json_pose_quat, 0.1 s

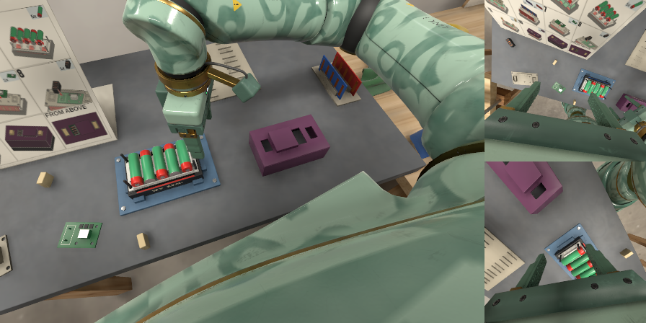R 366 -85 122, 0 0 -100, -83 56 0, 76. L 487 186 306, 0 0 -100, -7 -100 0, 93. Base. Head -29 62. Camera 116 -31 472, 41 -23 -88, -48 -88 0
{"right": {"position": [0.366, -0.085, 0.122], "rotation": [0.002, 0.471, -0.882, 0.000], "gripper": 0.076}, "left": {"position": [0.487, 0.186, 0.306], "rotation": [0.000, -0.999, 0.037, 0.001], "gripper": 0.093}, "base": [0.000, 0.000, 0.000], "head": [-0.501, 1.083]}

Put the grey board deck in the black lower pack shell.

{"right": {"position": [0.385, -0.135, 0.123], "rotation": [0.002, 0.399, -0.917, 0.000]}, "left": {"position": [0.473, 0.222, 0.268], "rotation": [0.000, -0.989, 0.150, 0.000], "gripper": 0.068}}
